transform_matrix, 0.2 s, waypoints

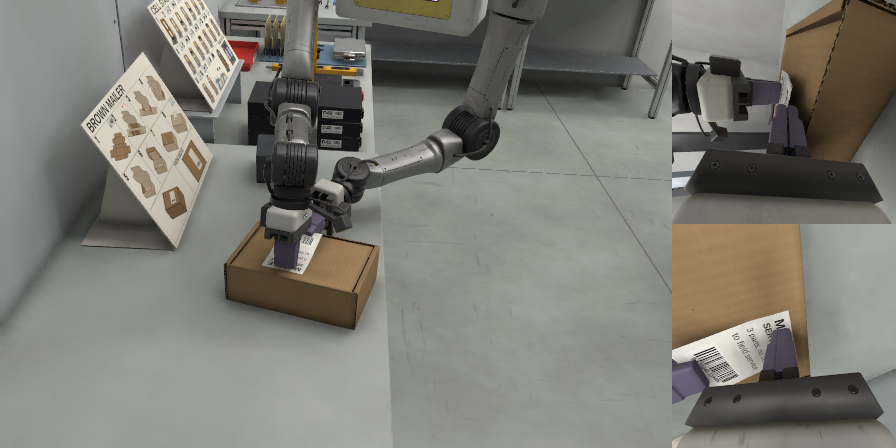R 589 -25 95, 21 2 -98, 97 8 21, 0. L 489 -31 95, 98 -13 -17, -17 -1 -98, 0. Base. Camera 1438 373 762, -80 -29 -53, -37 93 5
right matrix: -0.080 0.975 0.209 0.589 0.997 0.079 0.017 -0.025 0.001 0.210 -0.978 0.095; gripper: 0.000
left matrix: -0.123 -0.174 0.977 0.489 -0.992 -0.009 -0.126 -0.031 0.031 -0.985 -0.172 0.095; gripper: 0.000
base: 0.000 0.000 0.000

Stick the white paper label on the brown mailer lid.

right matrix: -0.082 0.975 0.208 0.589 0.997 0.081 0.012 -0.025 -0.005 0.208 -0.978 0.090
left matrix: -0.123 -0.175 0.977 0.489 -0.992 -0.008 -0.126 -0.031 0.030 -0.985 -0.172 0.097; gripper: 0.013
